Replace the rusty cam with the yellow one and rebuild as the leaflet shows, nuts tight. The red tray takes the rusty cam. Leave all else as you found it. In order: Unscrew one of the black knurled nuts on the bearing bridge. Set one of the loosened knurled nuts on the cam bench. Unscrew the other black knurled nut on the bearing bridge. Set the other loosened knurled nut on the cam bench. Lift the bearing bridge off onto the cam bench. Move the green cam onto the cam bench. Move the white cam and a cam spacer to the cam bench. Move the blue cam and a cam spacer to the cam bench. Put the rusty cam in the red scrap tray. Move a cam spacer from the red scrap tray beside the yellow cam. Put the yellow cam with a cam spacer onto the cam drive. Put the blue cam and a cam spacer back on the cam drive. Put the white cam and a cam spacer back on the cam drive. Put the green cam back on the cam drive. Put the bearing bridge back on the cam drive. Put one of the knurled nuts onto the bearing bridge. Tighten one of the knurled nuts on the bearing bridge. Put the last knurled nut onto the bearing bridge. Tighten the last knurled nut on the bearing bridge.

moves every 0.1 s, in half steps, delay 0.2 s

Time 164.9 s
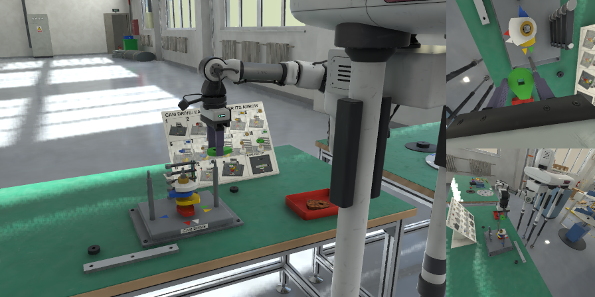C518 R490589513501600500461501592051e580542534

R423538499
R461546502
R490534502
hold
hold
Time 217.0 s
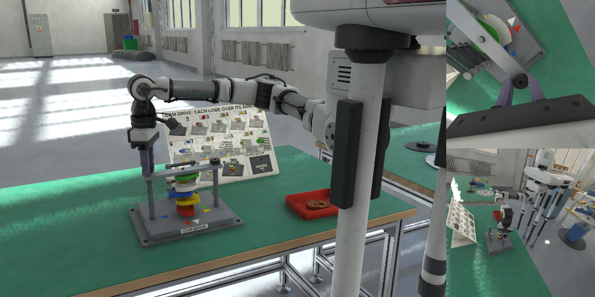C518 R446600503500600500491500400030e533551528

R501502502499600498500
R501502502499624498500
R501502502499626498500e500500500
R501502502499628498500
R501502502499630498500
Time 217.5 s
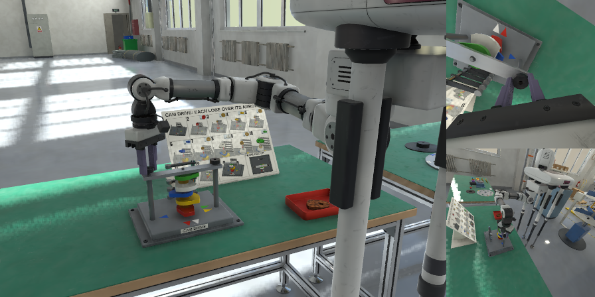C518 R446600503500600500441500419030e533549528

R501502502499628498500
R502502504499628498500
R502502504499628498500
R502502504499628498500
R502502504499628498500e499490498
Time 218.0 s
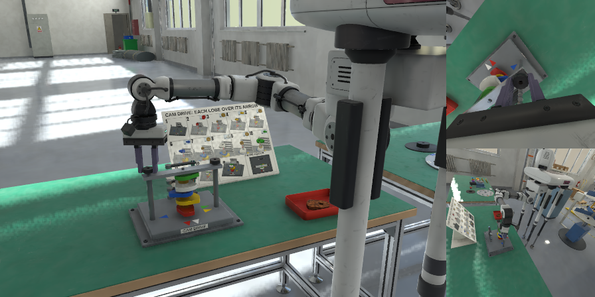C518 R446600503499600500402499518030e533548528

R502502504498628496500
R503502503498630496500
R503502503498630496500e499488498
R503502501499628498500
R503502501499628498500
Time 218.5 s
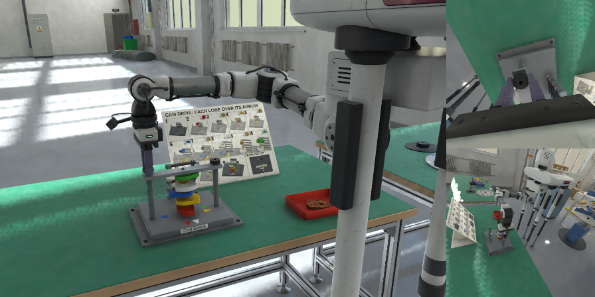C518 R446600503499600500473500596030e534544528

R503502501499628498500e499490498
R503502501499628498500
R503502501497628499500
R503502501497628499500
R503502501497628499500
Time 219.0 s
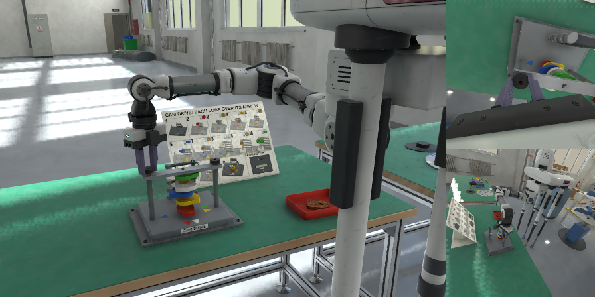C518 R446600503499600501575500566030e534541527

R502502499499626498500
R500502500499626498500
R500502500497618499500e500486496
R500502500497578499500
R501500502499532498500
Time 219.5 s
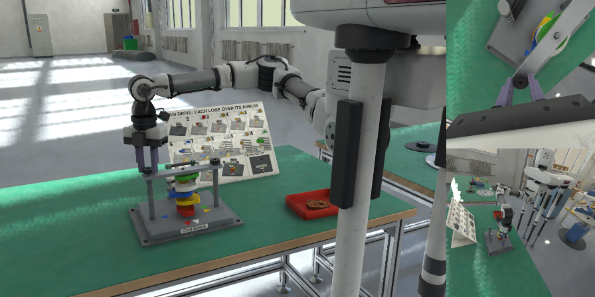C518 R446600503499600501592501460030e534536526

hold
hold
R500500500499500498510
R500500500499492498509
R500500500500450500500
R500500500500404500500
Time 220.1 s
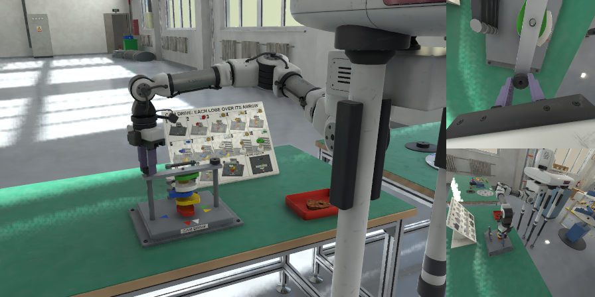C518 R446600503500600500573501432030e534535526

R500500500500378500500
R500500500500374500500
R500500500500374500500
R500500500500374500500
R500500500500374500500
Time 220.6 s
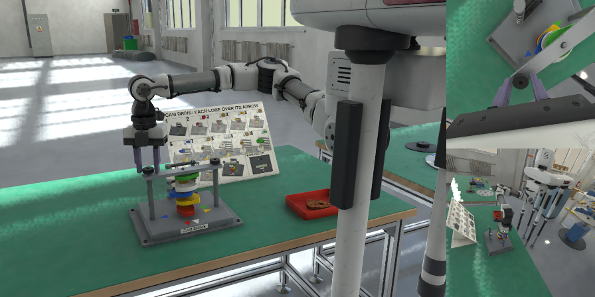C518 R446600503500600500600500503039e534538527

R500500500501374502500
R500500500501372502500
R500500500500372500500
R500500500500374500500
R500500500499374503500
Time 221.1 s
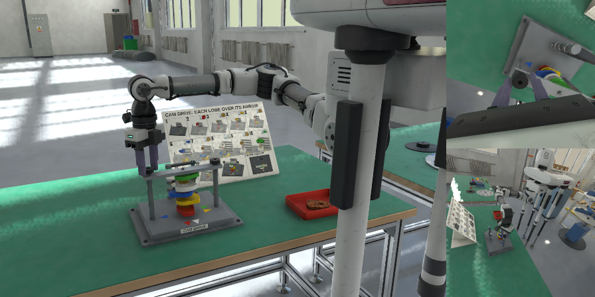C518 R446600503500600500541500591039e534543528

R500500500499374503500
R500500500500374500500
R500500500500374500500
R500502500501374502500
R501500502501374502500
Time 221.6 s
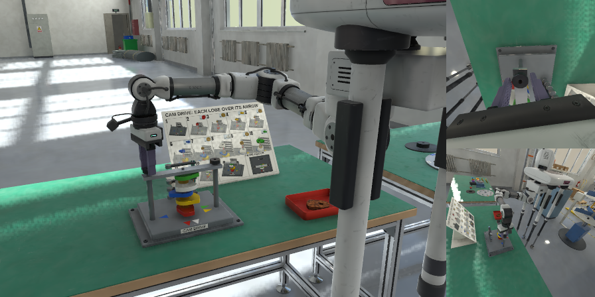C518 R446600503500600500436500576039e533546528

R500500500500374500500
R500500500500374500500
R500500500501374502500
R500500500501374502500
R500500500500374500500
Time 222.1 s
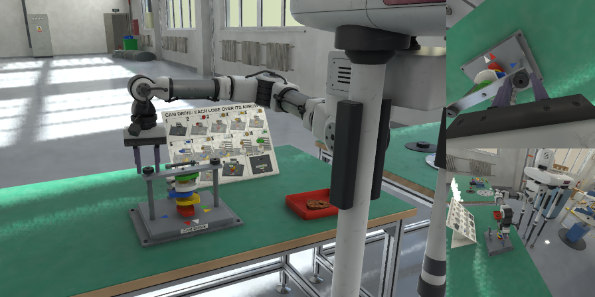C518 R446600503500600500403500475039e533549528

R499500498500372500500
R500500500500380500476
R500500500500418500500
R500500500500460500500
hold
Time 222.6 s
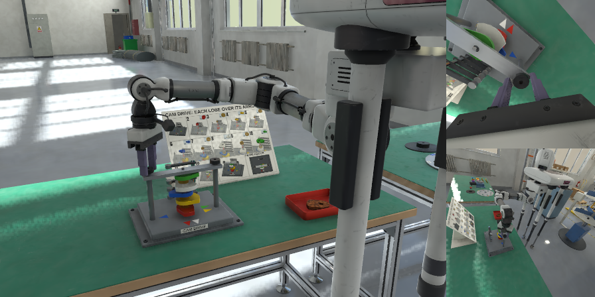C518 R446600503500600500479500402039e533551528

hold
hold
hold
hold
R501500502500550500500
R501500502500600500500
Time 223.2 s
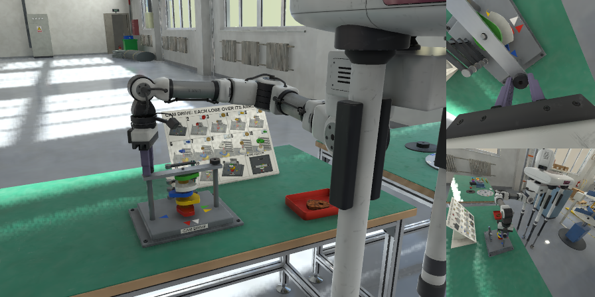C518 R446600503500600500496500400030e533551528

R501500502500624500500e500496500
R501500502499626498500
R501500502499628498500
R501500502501630497500
R501500502501628497500e500496500
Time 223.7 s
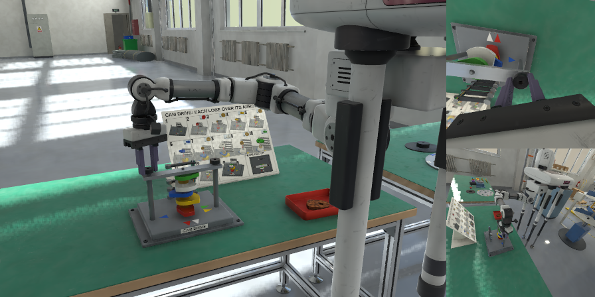C518 R446600503500600500421500439030e533550528

R502500504501628497500
R502500504501628497500
R502500504501628497500
R502500504501628497500
R502500504501628497500
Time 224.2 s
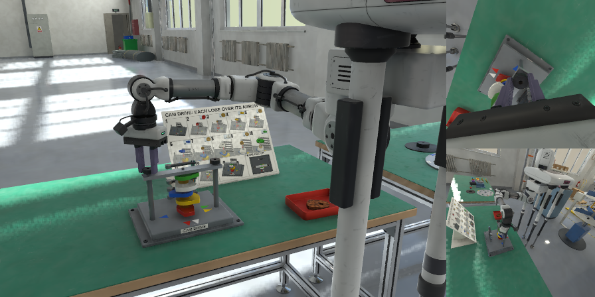C518 R446600503500600500411500545030e533548528

R501500502499628498500
R501500502499628498500
R503500501499628498500e502492499
R503500501499628498500
R503500501499628498500
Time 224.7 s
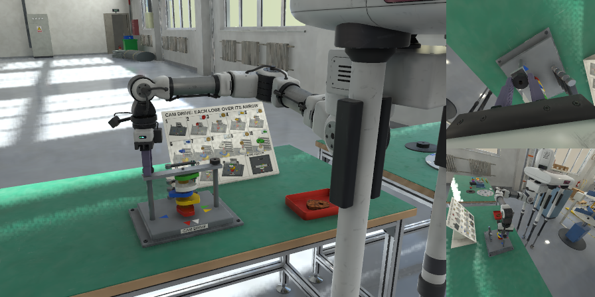C518 R446600503500600500502500600030e534544528

R503500501499628498500
R501500502499628498500
R501500502499628498500
R501500502499628498500e501488497
R501500502499628498500
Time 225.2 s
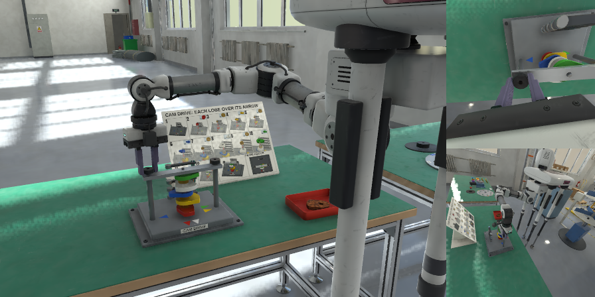C518 R446601503500600500591500542030e534541527

R501500502499628498500
R501500502499620498510
R501500502500584500509
R500500500500534500500
R500500500502464499500
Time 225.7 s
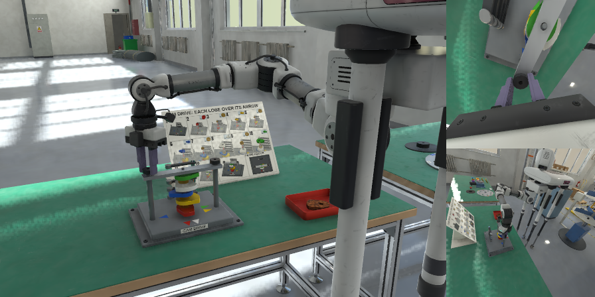C518 R446601503500600500584500447030e534536526

R500500500502406499500
R500500500500378500500
R502500499500374500500
R500500500500374500500
R500500500501374502500
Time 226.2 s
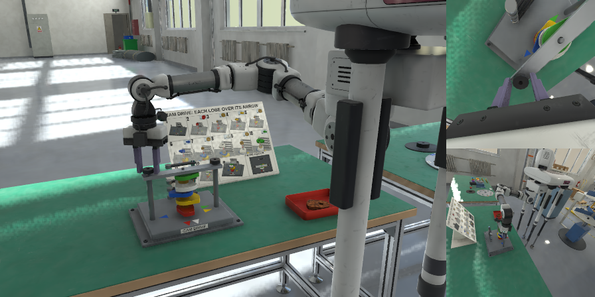C518 R446601503500600500600500492039e534538527

R500500500501374502500
R500500500501374502500
R500502500500372500500
R500500500500372500500
R500500500500374500500
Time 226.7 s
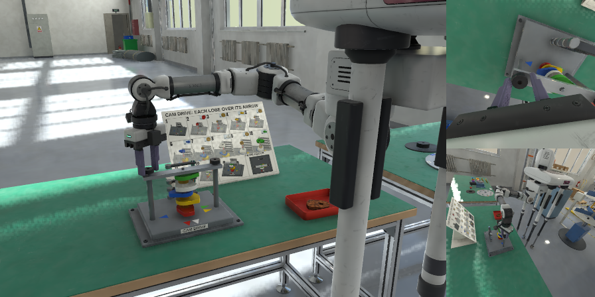C518 R446600503500600500560500580039e534542528

R500500500501374502500
R500500500501374502500
R500500500500374500500
R500500500500374500500
R500500500500374500500
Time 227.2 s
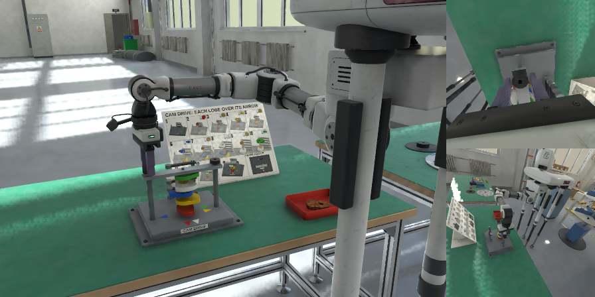C518 R446600503500600500444500583039e534546528

R500500500500374500500
R500500500500374500500
R500500500499374503500
R500500500499374503500
R500500500500374500500
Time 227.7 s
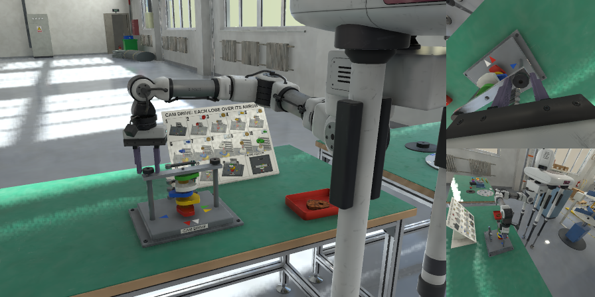C518 R446600503500600500401500486039e533548528

R500502500502374499500
R500502500501374502500
R500500500500380500476
R500498500500418500500
R499500498500460500500
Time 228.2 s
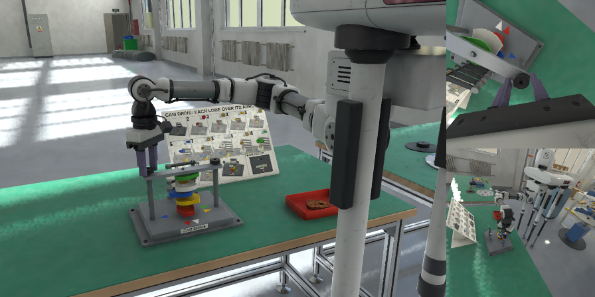C518 R446601503500600500469500405039e533550528

R500500500
R500500500500496500500
hold
hold
hold
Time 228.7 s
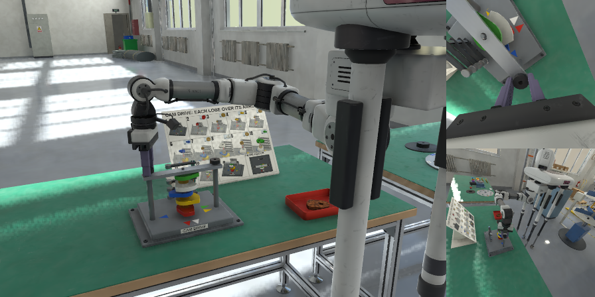C518 R446601503500600500497500400030e533551528

hold
R501500502500550500500e503504501
R501500502500600500500
R501500502500626500500
R501500502499628498500
R501500502499628498500
R501500502499628498500e500496500
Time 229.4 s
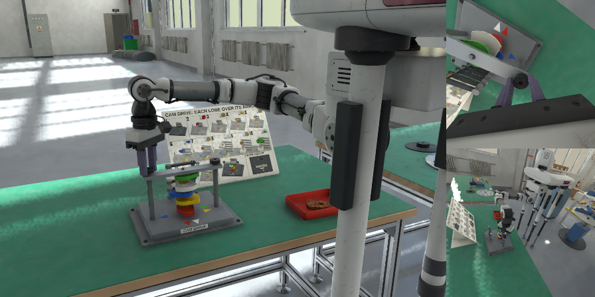C518 R446601503500600500445500416030e533551528

R501500502499628498500
R502500504501628497500
R502500504501628497500
R502500504501630497500
R502500504501630497500
